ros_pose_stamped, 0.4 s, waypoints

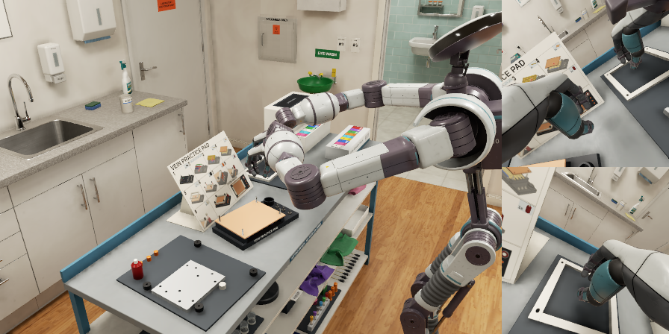R 901 -99 82, 0 5 -100, 100 -9 0, 27, tips 22 34 153, 30 81 155, 6 82 155. L 793 105 121, -1 -3 -100, -100 6 1, 27, tips 22 -34 153, 34 -82 154, 9 -82 154. Base. Camera -117 1633 1023, 48 -76 -44, -85 -52 -3
right_pose: {position: {x: 0.9010, y: -0.0995, z: 0.0823}, orientation: {x: -0.738, y: -0.674, z: -0.017, w: 0.017}}
right_gripper: {position: 0.0271}
right_thumb: {thumb_x: 0.0215, thumb_y: 0.0343, thumb_z: 0.1533}
right_index: {index_x: 0.0297, index_y: 0.0814, index_z: 0.1550}
right_middle: {middle_x: 0.0059, middle_y: 0.0822, middle_z: 0.1547}
left_pose: {position: {x: 0.7925, y: 0.1052, z: 0.1212}, orientation: {x: 0.687, y: -0.726, z: 0.009, w: 0.015}}
left_gripper: {position: 0.0270}
left_thumb: {thumb_x: 0.0217, thumb_y: -0.0343, thumb_z: 0.1534}
left_index: {index_x: 0.0335, index_y: -0.0816, index_z: 0.1544}
left_middle: {middle_x: 0.0088, middle_y: -0.0818, middle_z: 0.1541}
base: {forward: 0.0000, left: 0.0000, turn_left: 0.000}

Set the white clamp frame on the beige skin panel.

right_pose: {position: {x: 0.9713, y: -0.1877, z: 0.0603}, orientation: {x: -0.712, y: -0.703, z: -0.004, w: 0.002}}
right_gripper: {position: 0.0269}
right_thumb: {thumb_x: 0.0217, thumb_y: 0.0341, thumb_z: 0.1533}
right_index: {index_x: 0.0297, index_y: 0.0815, index_z: 0.1552}
right_middle: {middle_x: 0.0052, middle_y: 0.0821, middle_z: 0.1544}
left_pose: {position: {x: 0.8160, y: -0.0372, z: 0.1090}, orientation: {x: 0.700, y: -0.714, z: 0.003, w: 0.006}}
left_gripper: {position: 0.0274}
left_thumb: {thumb_x: 0.0218, thumb_y: -0.0342, thumb_z: 0.1534}
left_middle: {middle_x: 0.0088, middle_y: -0.0823, middle_z: 0.1543}
base: {forward: -0.0001, left: 0.0000, turn_left: 0.000}
